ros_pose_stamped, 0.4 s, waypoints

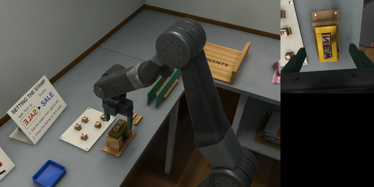R 531 90 118, 0 -1 -100, -92 -40 0, 90. Base. Camera -192 577 995, 59 -49 -64, -63 -77 1
pose: {position: {x: 0.5310, y: 0.0897, z: 0.1179}, orientation: {x: 0.835, y: -0.550, z: 0.004, w: 0.002}}
gripper: {position: 0.0897}
base: {forward: 0.0000, left: 0.0000, turn_left: 0.000}

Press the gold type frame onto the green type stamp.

pose: {position: {x: 0.5312, y: 0.0897, z: 0.1872}, orientation: {x: 0.835, y: -0.550, z: 0.002, w: 0.002}}
gripper: {position: 0.1100}
base: {forward: -0.0002, left: 0.0000, turn_left: 0.000}
